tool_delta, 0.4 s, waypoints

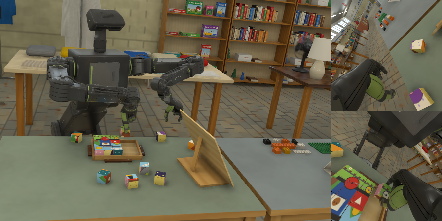R -123 651 1563, 6 100 0, -22 1 98, 23, tips 14 20 124, 15 72 125, 7 43 71, -10 41 63, -22 39 57. L 109 641 1727, -6 98 20, -96 0 -28, 34, tips 15 -13 124, 15 -80 125, 6 -44 74, -10 -40 66, -21 -39 59. Base. Camera 742, 4 33 94, 99 -11 0

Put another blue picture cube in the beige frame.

R505501537500500499496t500503500i500498499m500500500r500500500l500500500 L500500500500500500499t500501500i500500500m500500500r500500500l500500499 B500500500
